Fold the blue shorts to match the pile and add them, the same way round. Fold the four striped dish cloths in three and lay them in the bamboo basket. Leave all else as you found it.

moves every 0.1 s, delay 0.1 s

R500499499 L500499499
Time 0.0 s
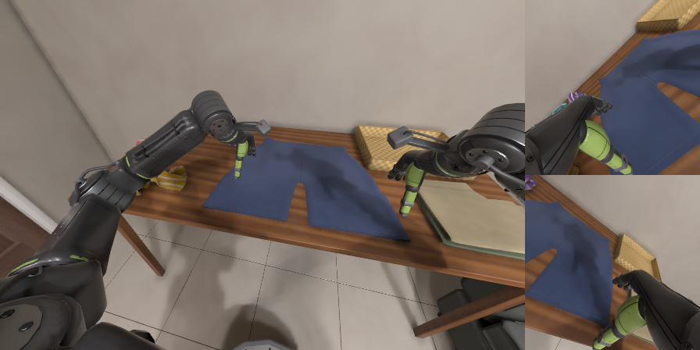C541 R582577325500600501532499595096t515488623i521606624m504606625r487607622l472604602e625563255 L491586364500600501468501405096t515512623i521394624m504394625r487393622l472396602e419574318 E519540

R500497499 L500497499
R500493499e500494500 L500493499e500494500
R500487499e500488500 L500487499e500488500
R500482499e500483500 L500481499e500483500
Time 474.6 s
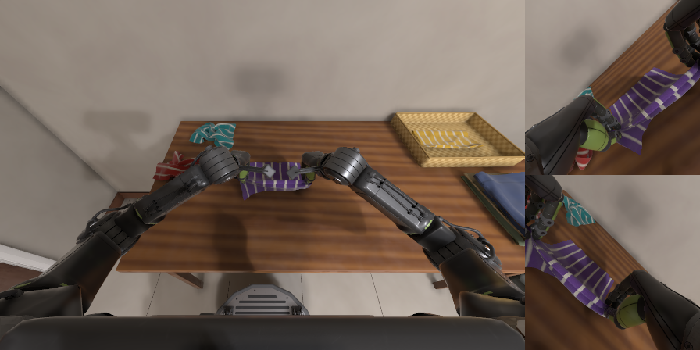C552 R539619343500600508485492599000t514536624i521551625m504549625r488547621l472549609e604601276 L489619342500600507486507401000t516463625i522450625m504445625r487453622l472451609e420604286 E500552

R498465516505499500500 L497466516505501500500
R497466517505499500500 L497467517505501500500
R497468518505500500500e494485518 L497467518505500500500
R498468520505500500500 L498468519505500500500
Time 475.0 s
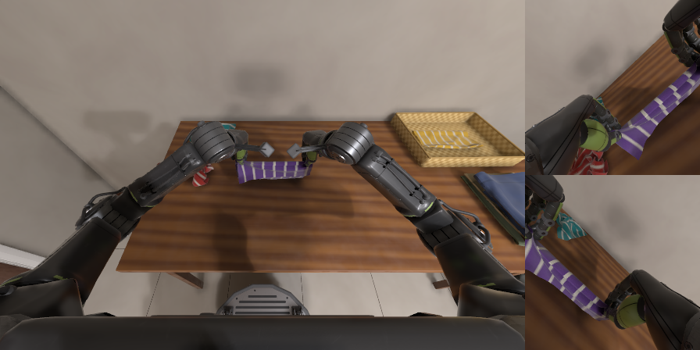C552 R538605350500599515485485598000t514536624i521551625m504549625r488547621l472549609e601597283 L488605350500599515485515402000t516463625i522449626m504445625r487453622l472451609e420597293 E500552

R498469520505499500500 L498469520505501500500
R497470519505499500500 L498470520506501500500
R498470520505500500500 L497470520506500500500
R498471521505500500500 L497471521505500500500
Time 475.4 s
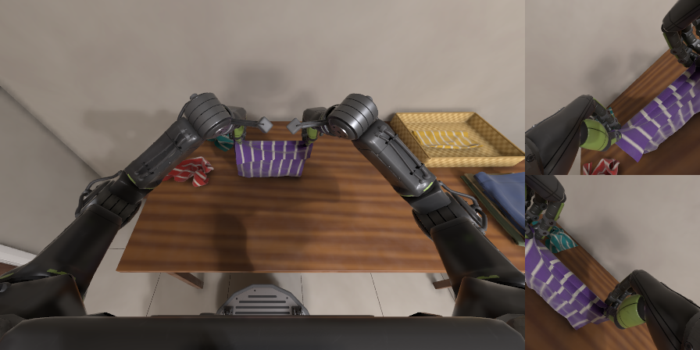C552 R537592359500598522484478596000t514536624i521551625m504549625r488547621l472549609e598591290 L487592359500597522484522404000t516463625i522449626m504445625r487453622l472451609e422590298 E500552

R498472522506500500500 L498472522505500500500
R498472523506500500500 L498472523505500500500
R498473524505500500500 L498473524506500500500
R498474525505500500500 L498473524506500500500
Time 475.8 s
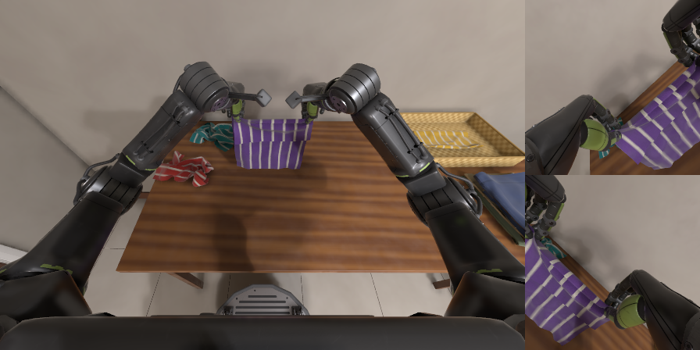C552 R536580369500596529484471594000t514536624i521551625m504549625r488547621l472549609e594585296 L486580370500596529484528405000t516463625i522449626m504445625r487453622l472451609e425584302 E500552

R498475525505500500500 L498475524505500500500
R498477523505500500500 L498477524505500500500
R498482518504500500500 L498483518504500500500e503487506
R499489511503500500500 L499489510
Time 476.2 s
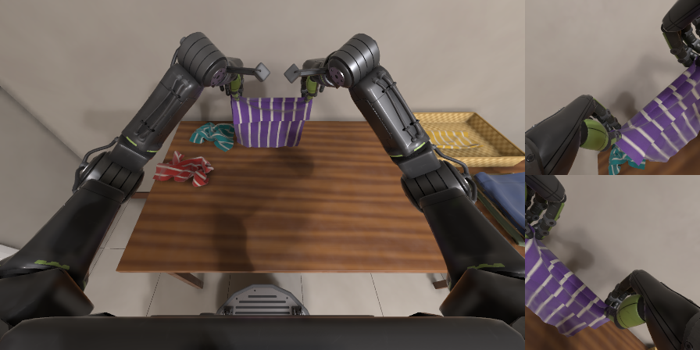C552 R536570380500594535484465592000t514536624i521551625m504549625r488547621l472549609e590578302 L485570380499593536484535408000t516462625i522449626m504445625r487453622l472451609e428577306 E500552

R499494504 L499494504502500500500
R500497500
hold
L500499499
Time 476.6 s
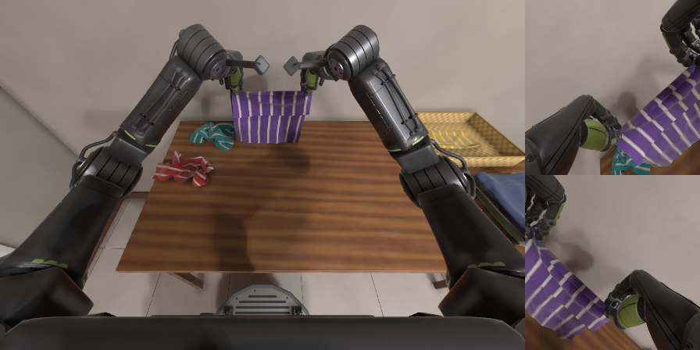C552 R535568383500593537484464592000t514536624i521551625m504549625r488547621l472549609e588577303 L485568382499593537484537408000t516462625i522449626m504445625r487453622l472451609e428574307 E500552

hold
hold
hold
hold
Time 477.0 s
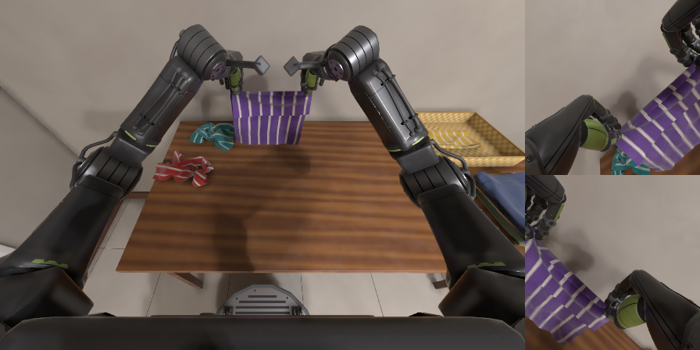C552 R536568383500593537484464592000t514536624i521551625m504549625r488547621l472549609e588577303 L485568383499593537484537408000t516462625i522449626m504445625r487453622l472451609e428574307 E500552

hold
L500498498
hold
hold
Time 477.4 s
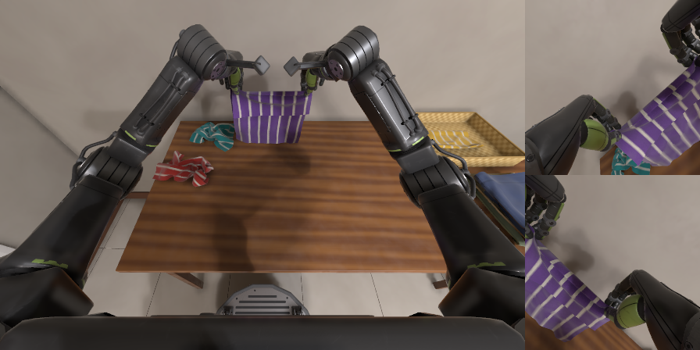C552 R536568383500593537484464592000t514536624i521551625m504549625r488547621l472549609e588577303 L485568382499593537484537408000t516462625i522449626m504445625r487453622l472451609e428574307 E500552

hold
hold
hold
hold
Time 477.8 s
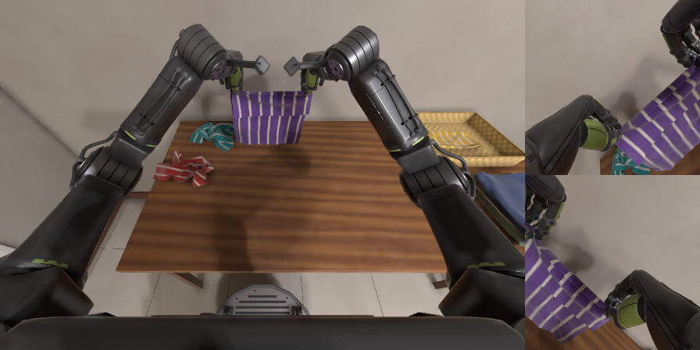C552 R536568383500593537484464592000t514536624i521551625m504549625r488547621l472549609e588577303 L485568382499593537484537408000t516462625i522449626m504445625r487453622l472451609e428574307 E500552

hold
hold
hold
hold
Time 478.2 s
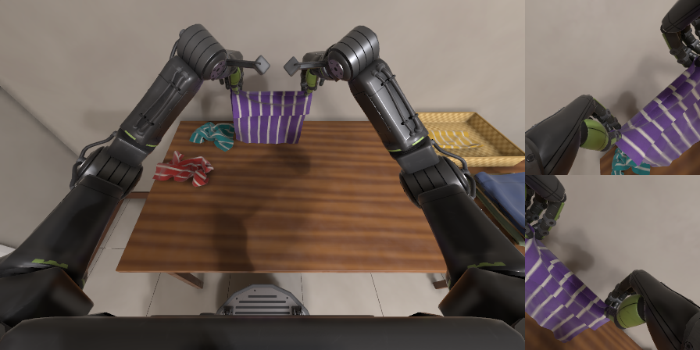C552 R536568383500593537484464592000t514536624i521551625m504549625r488547621l472549609e588577303 L485568382499593537484537408000t516462625i522449626m504445625r487453622l472451609e428574307 E500552

B500499500
B500496500
B500490500
B500485500
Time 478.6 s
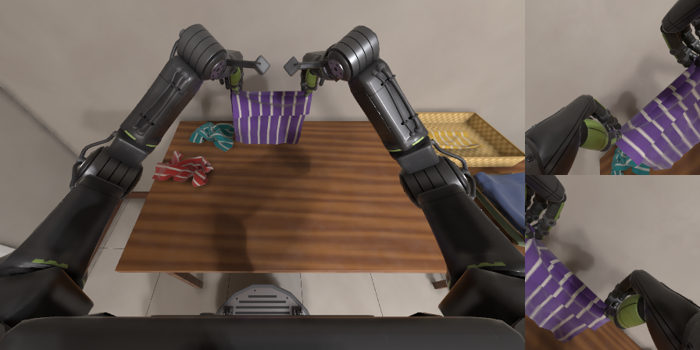C552 R536568383500593537484464592000t514536624i521551625m504549625r488547621l472549609e589577303 L486568382500593537484537408000t516462625i522449626m504445625r487453622l472451609e428574307 E500552

B500480500
B500475500
B500470500
B500466500
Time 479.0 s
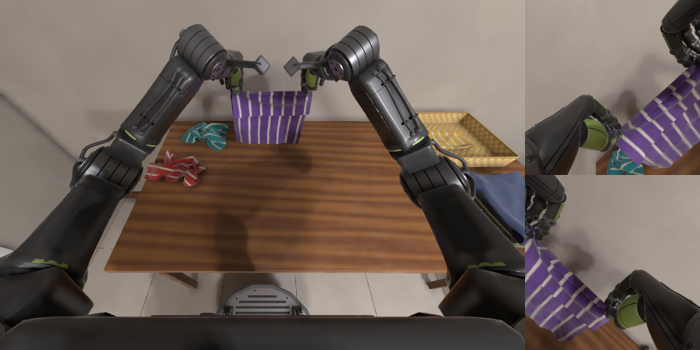C552 R536568383500593537484464592000t514536624i521551625m504549625r488547621l472549609e587577303 L486568382500593537484537408000t516462625i522449626m504445625r487453622l472451609e427574307 E500552

B500462500
B500457500
B500453499
B500450499
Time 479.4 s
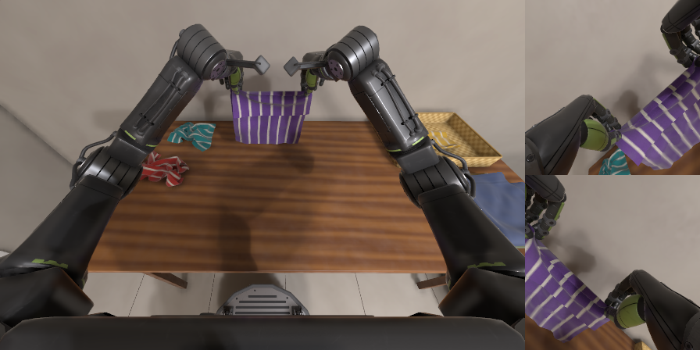C552 R536568383500593537484464592000t514536624i521551625m504549625r488547621l472549609e587577303 L486568382500593537484537408000t516462625i522449626m504445625r487453622l472451609e426574307 E500552

B500446500
B500443500
B500441500
B499438500
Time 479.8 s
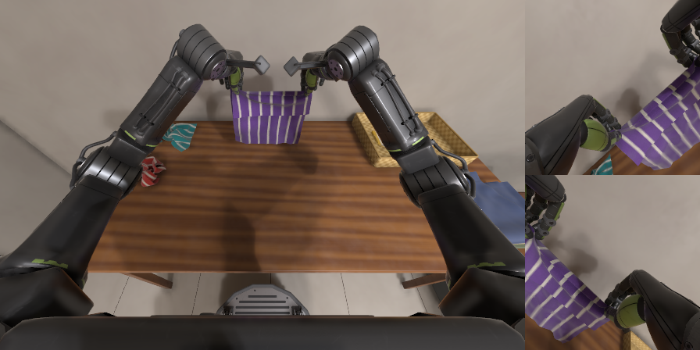C552 R536568383500593537484464592000t514536624i521551625m504549625r488547621l472549609e585577303 L485568382500593537484537408000t516462625i522449626m504445625r487453622l472451609e425574307 E500552

B499435500
B500433500
B500432500
B500431499
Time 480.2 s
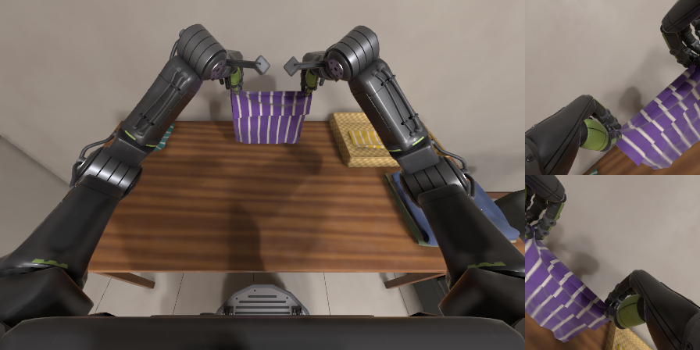C552 R536568383500593537484464592000t514536624i521551625m504549625r488547621l472549609e585577303 L485568382500593537484537408000t516462625i522449626m504445625r487453622l472451609e424574307 E500552

B500431499
B500431500
B500431500
B500430500
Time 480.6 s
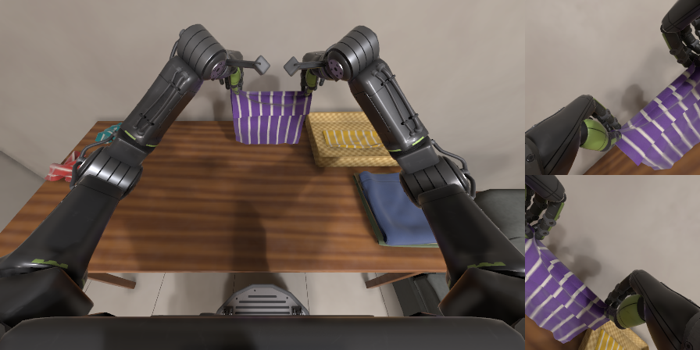C552 R536568383500593537484464592000t514536624i521551625m504549625r488547621l472549609e585577303 L485568382499593537484537408000t516462625i522449626m504445625r487453622l472451609e424574307 E500552

B500432500
B500433500
B500434499
B500437500
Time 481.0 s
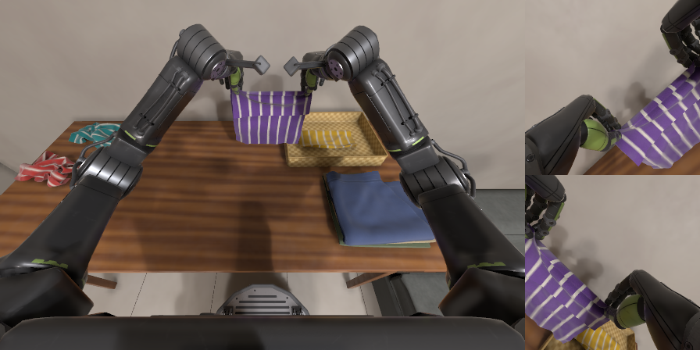C552 R536568383500593537484464592000t514536624i521551625m504549625r488547621l472549609e585577303 L485568382499593537484537408000t516462625i522449626m504445625r487453622l472451609e424574307 E500552

B500439500
B500442500
B500444499
B500447500
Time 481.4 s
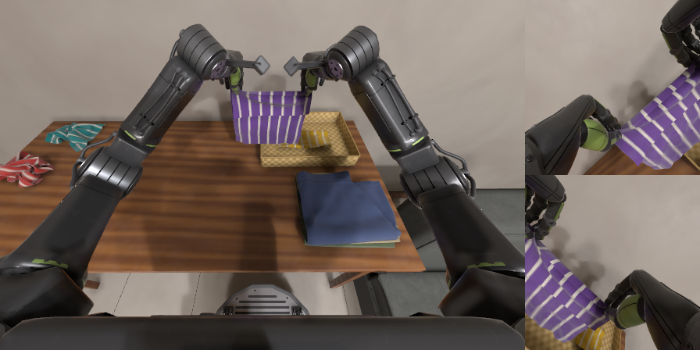C552 R535568383500593537484464592000t514536624i521551625m504549625r488547621l472549609e585577303 L485568382499593537484537408000t516462625i522449626m504445625r487453622l472451609e425574307 E500552

B500451500
B499455500
B499459500
B500463500
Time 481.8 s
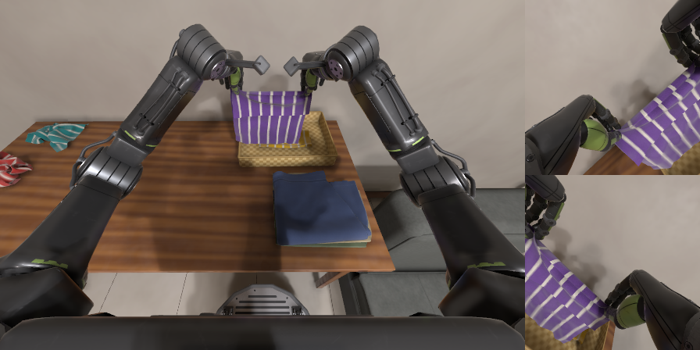C552 R535568383500593537484464592000t514536624i521551625m504549625r488547621l472549609e586577303 L485568382499593537484537408000t516462625i522449626m504445625r487453622l472451609e425574307 E500552

B500468500
B500473500
B500477500
B500482500
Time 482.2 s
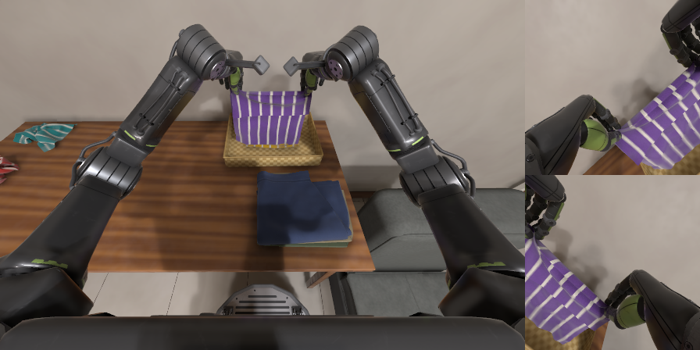C552 R535568383500593537484464592000t514536624i521551625m504549625r488547621l472549609e586577303 L485568382499593537484537408000t516462625i522449626m504445625r487453622l472451609e426574307 E500552

B500487500
B500492500
hold
hold
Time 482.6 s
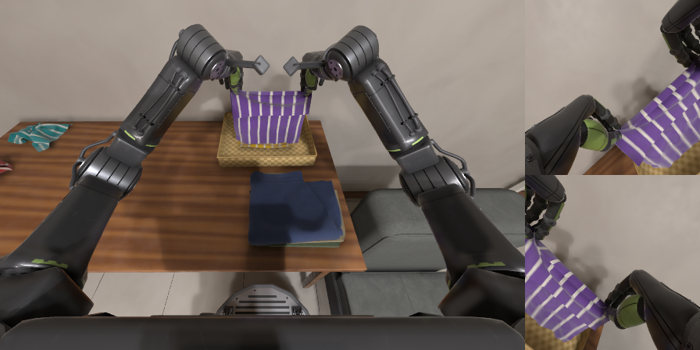C552 R535568383500593537484464592000t514536624i521551625m504549625r488547621l472549609e588577303 L485568382499593537484537408000t516462625i522449626m504445625r487453622l472451609e427574307 E500552

hold
hold
hold
R500501501 L500501501
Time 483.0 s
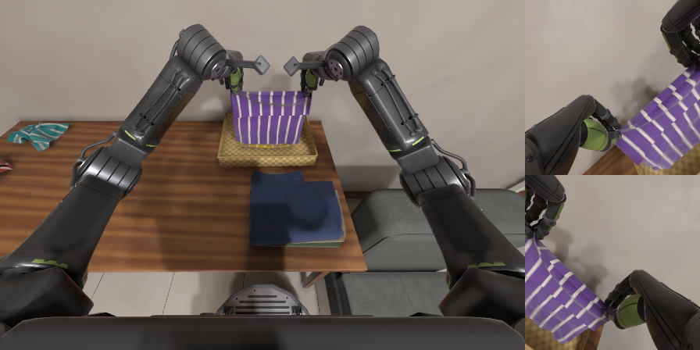C552 R536568383500593537484464592000t514536624i521551625m504549625r488547621l472549609e589577303 L485568382499593537484537408000t516462625i522449626m504445625r487453622l472451609e428574307 E500552

R498503504501500500500 L498504504501500500500
R495508509502500500500 L495510509502500500500
R494511513502500500500 L493514513
R494514516503500500500 L493517515502500499500
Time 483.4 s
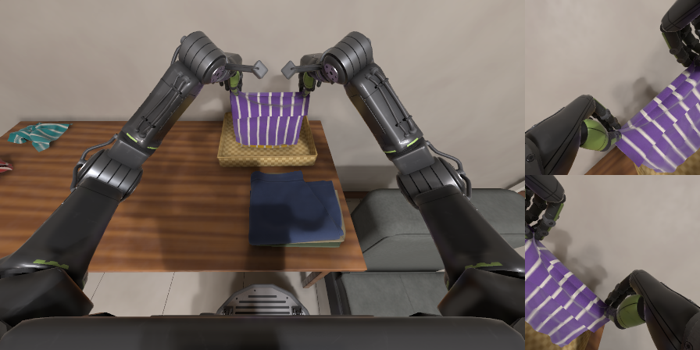C552 R534571386500592538484462591000t514536624i521551625m504549625r488547621l472549609e587578303 L484571386499592539484538409000t516462625i522449626m504445625r487453622l472451609e427576307 E500552

R495515516503500500500 L494517515503499499500
R497516515503500500500 L496517515503499500500
R498516514503500500500 L498517514503500500500
R499518514503500500500 L499519514503500500500
